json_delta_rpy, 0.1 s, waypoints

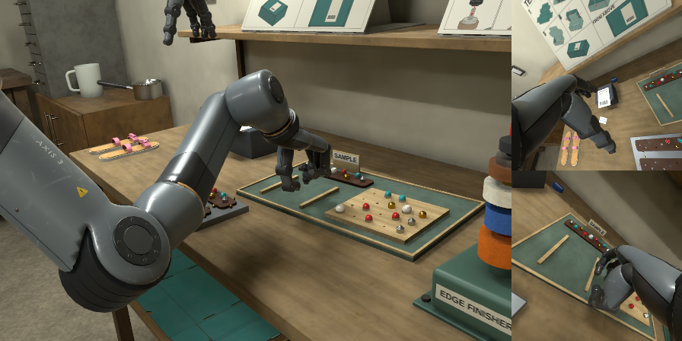R 588 -360 49, 2 0 -100, 97 -26 2, 9, tips 17 29 107, 25 64 109, 6 44 75, -13 40 66. L 618 -94 323, 0 0 -100, -100 0 0, 96, tips 17 13 122, 29 -106 123, 6 -107 125, -18 -107 121. Camera -114 -773 392, 75 56 -35, 57 -82 -8

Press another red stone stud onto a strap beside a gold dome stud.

{"right": {"position": {"x": 15.3, "y": -75.6, "z": -1.0}, "rotation": {"roll": -0.3, "pitch": 0.3, "yaw": 0.8}, "grip": 0.10, "thumb": {"thumb_x": -0.9, "thumb_y": 0.1, "thumb_z": 0.0}, "index": {"index_x": -0.6, "index_y": 0.3, "index_z": 0.0}, "middle": {"middle_x": 0.0, "middle_y": 0.0, "middle_z": 0.1}, "ring": {"ring_x": -0.2, "ring_y": 0.2, "ring_z": -0.2}}, "left": {"position": {"x": 0.3, "y": -0.3, "z": 0.1}}}
